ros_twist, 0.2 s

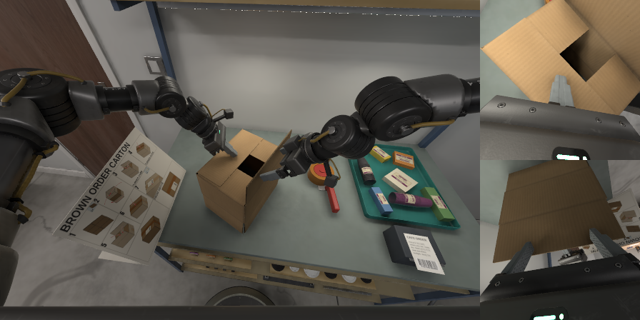R 466 -104 1176, 35 51 -79, -82 57 0, 110. L 577 21 1099, 1 -58 -82, -100 -1 0, 0. Base. Head 0 49. Camera 127 -3 1585, 65 0 -76, 0 -100 0

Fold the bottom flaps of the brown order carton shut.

right_twist: {linear: {x: 0.074, y: 0.109, z: -0.028}, angular: {x: 0.00, y: 0.00, z: 0.00}}
right_gripper: {position: 0.110}
left_twist: {linear: {x: 0.000, y: 0.000, z: 0.000}, angular: {x: 0.00, y: 0.00, z: 0.00}}
left_gripper: {position: 0.000}
cmd_vel: {linear: {x: 0.000, y: 0.000}, angular: {z: 0.00}}
head: {pan: 0.00, tilt: 0.00}
